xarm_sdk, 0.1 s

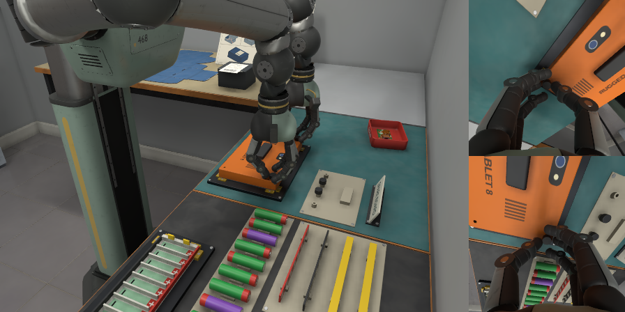R 474 -103 54, 3 2 -100, 94 34 4, 16, tips 0 -16 144, 23 5 144, 0 18 147, -23 3 145. L 475 95 55, 2 2 -100, -84 -54 -3, 15, tips 0 16 144, 23 -2 145, 0 -17 147, -23 -4 145. Base. Camera 669 -722 467, -36 79 -50, 91 41 -1
right.set_servo_cartesian([474.1, -102.8, 53.6, 177.8, -0.4, 110.1])
right.set_gripper_position(110)
right.move_thumb(0.0, -16.4, 144.4)
right.move_index(23.0, 4.9, 144.4)
right.move_middle(0.0, 17.6, 146.7)
right.move_ring(-23.0, 3.3, 144.7)
left.set_servo_cartesian([475.1, 94.9, 54.6, -178.4, 0.1, -57.0])
left.set_gripper_position(100)
left.move_thumb(0.0, 15.6, 144.4)
left.move_index(23.0, -1.7, 144.5)
left.move_middle(0.0, -16.8, 147.5)
left.move_ring(-23.0, -3.8, 144.5)
base.move(0.0, 0.0, 0.0)

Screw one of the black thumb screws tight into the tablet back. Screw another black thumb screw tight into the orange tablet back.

right.set_servo_cartesian([474.4, -102.5, 54.2, 177.7, -0.3, 114.8])
right.set_gripper_position(207)
right.move_thumb(0.0, -25.0, 144.5)
right.move_index(23.0, 18.6, 145.9)
right.move_middle(0.0, 23.8, 146.7)
right.move_ring(-23.0, 17.5, 146.1)
left.set_servo_cartesian([475.3, 95.2, 54.8, -178.4, 0.2, -52.2])
left.set_gripper_position(203)
left.move_thumb(0.0, 25.8, 144.4)
left.move_index(23.0, -16.8, 146.0)
left.move_middle(0.0, -23.4, 146.5)
left.move_ring(-23.0, -18.0, 146.0)
base.move(0.1, 0.1, 0.0)
